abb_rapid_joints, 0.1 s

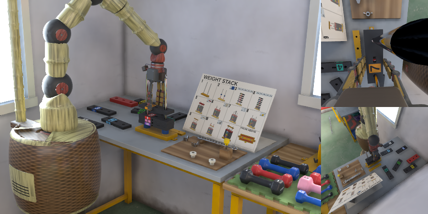R joints 21 3 32 100 -2 50 73, 472 -182 867, -9 0 -100, -99 5 9, 56. Torso joints 91. Base. Camera -1257 -1561 1562, 75 58 -30, 62 -79 1
MoveAbsJ [21.4,2.8,32.0,99.7,-2.3,50.1,73.1], vmax, fine, tool0;
g_MoveTo 56.0;
Set_torso [91.1];
Set_base [0.0,0.0,0.0];

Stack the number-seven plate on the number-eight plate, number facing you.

MoveAbsJ [21.4,4.2,33.5,99.8,-2.5,47.0,73.5], vmax, fine, tool0;
g_MoveTo 46.4;
